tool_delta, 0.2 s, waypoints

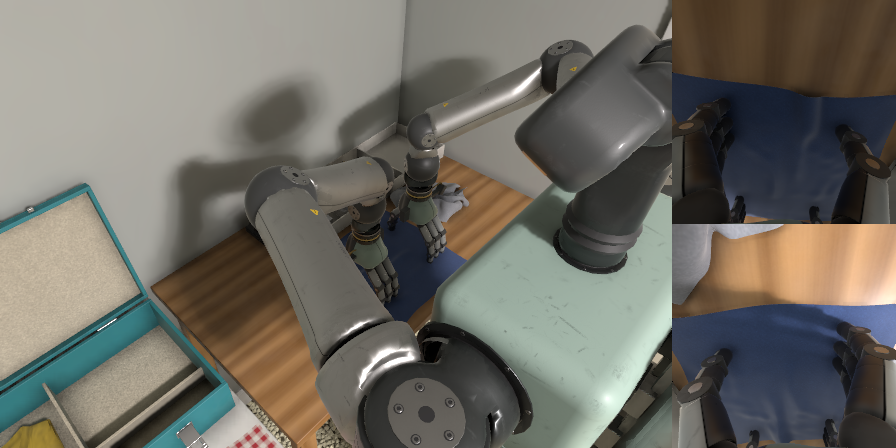R 173 870 849, 1 100 0, 71 -1 -70, 119, tips 0 -71 144, 23 66 147, 0 66 147, -23 67 146. L 45 870 718, 0 100 -1, -72 1 70, 120, tips 0 70 144, 23 -67 147, 0 -67 146, -23 -68 147. Base. Camera 886, -2 69 72, 100 3 0

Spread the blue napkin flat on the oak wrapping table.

R500500501500500500504t500499501i500503500m500503500r500504500 L500500501500500500503t500502500i500497500m500499500r500498500 B500500500
